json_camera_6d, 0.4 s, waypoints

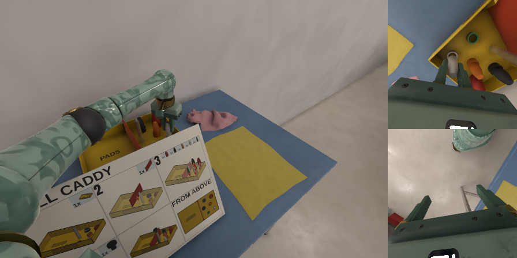R 379 241 226, 0 75 66, -90 -29 33, 110. L -106 -4 738, -1 75 66, -94 -24 26, 23. Base. Head 26 41. Camera 561, 0 -75 -66
{"right": {"position": [0.379, 0.241, 0.226], "rotation": [-0.434, 0.594, -0.677, -0.901, -0.287, 0.326], "gripper": 0.110}, "left": {"position": [-0.106, -0.004, 0.738], "rotation": [-0.353, 0.614, -0.705, -0.935, -0.244, 0.256], "gripper": 0.023}, "base": [0.000, 0.000, 0.000], "head": [0.449, 0.720]}

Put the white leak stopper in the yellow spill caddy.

{"right": {"position": [0.378, 0.241, 0.226], "rotation": [-0.434, 0.594, -0.677, -0.901, -0.286, 0.326], "gripper": 0.110}, "left": {"position": [-0.107, 0.000, 0.741], "rotation": [-0.353, 0.614, -0.706, -0.935, -0.244, 0.256], "gripper": 0.016}, "base": [0.000, 0.000, 0.000], "head": [0.448, 0.720]}
